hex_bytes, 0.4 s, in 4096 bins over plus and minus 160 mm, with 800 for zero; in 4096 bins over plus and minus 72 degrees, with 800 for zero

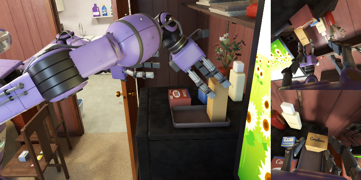R 232 282 634, 65 76 -5, -7 0 -100, 80. L 47 258 771, 95 2 -31, 30 -25 92, 93. Camera 1565, -4 41 91, 100 9 0

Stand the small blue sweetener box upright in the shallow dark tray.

7738C850A8008008006068B884B9D77929667574AD
